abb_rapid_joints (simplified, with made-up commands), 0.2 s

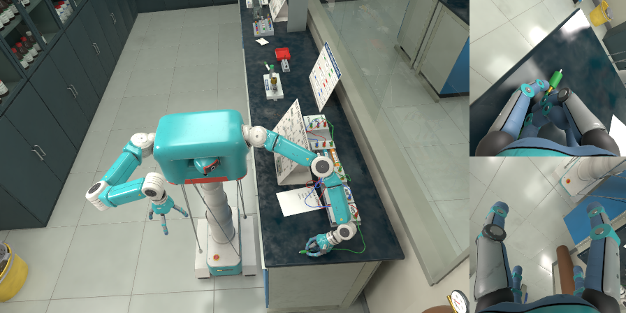R joints 86 40 -46 103 99 -115 -7, 401 -121 1176, 0 0 -100, 0 100 0, 126, tips 0 -73 123, 72 0 123, 0 72 123, -72 0 123. L joints 52 71 -89 55 -21 69 -120, 447 466 862, 8 -71 -70, 8 -70 71, 0, tips 0 -18 96, 7 0 125, 0 17 67, -13 0 121. Torso joints 501. Base. Camera 1050 222 2226, -67 -5 -74, 3 100 -8
T_ROB_R: MoveAbsJ [86.4,40.1,-46.3,103.0,99.4,-114.8,-7.2], v10, fine, tool0;
T_ROB_R: g_MoveTo 126.1;
T_ROB_R: Set_thumb [0.0,-72.6,123.2];
T_ROB_R: Set_index [72.4,0.0,123.3];
T_ROB_R: Set_middle [0.0,72.4,123.3];
T_ROB_R: Set_ring [-72.4,0.0,123.3];
T_ROB_L: MoveAbsJ [52.0,71.3,-88.6,54.9,-20.6,69.3,-120.4], v10, fine, tool0;
T_ROB_L: g_MoveTo 0.0;
T_ROB_L: Set_thumb [0.0,-17.9,95.8];
T_ROB_L: Set_index [6.6,0.0,124.6];
T_ROB_L: Set_middle [0.0,16.7,67.2];
T_ROB_L: Set_ring [-13.4,0.0,121.3];
Set_torso [500.8];
Set_base [0.0,0.0,0.0];

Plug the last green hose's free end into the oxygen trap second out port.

T_ROB_R: Set_thumb [0.0,-72.5,123.2];
T_ROB_L: MoveAbsJ [52.2,71.0,-88.7,54.7,-20.7,69.3,-120.1], v10, fine, tool0;
T_ROB_L: Set_thumb [0.0,-23.3,85.2];
T_ROB_L: Set_index [9.7,0.0,124.1];
T_ROB_L: Set_middle [0.0,17.2,77.8];
T_ROB_L: Set_ring [-14.0,0.0,121.3];
